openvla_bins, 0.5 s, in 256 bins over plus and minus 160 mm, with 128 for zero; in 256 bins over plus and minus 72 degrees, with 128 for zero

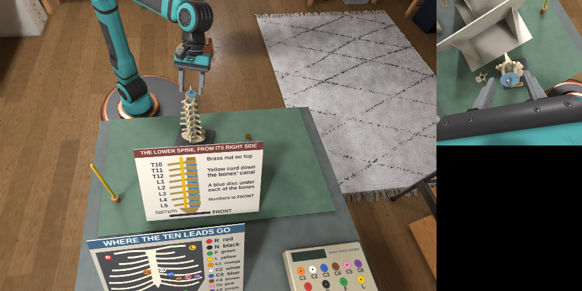R -92 -190 889, -11 84 53, -98 -17 7, 54. Base. Camera 989, 4 -53 -84

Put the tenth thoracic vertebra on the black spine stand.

146 112 143 128 134 138 125 128 128 128
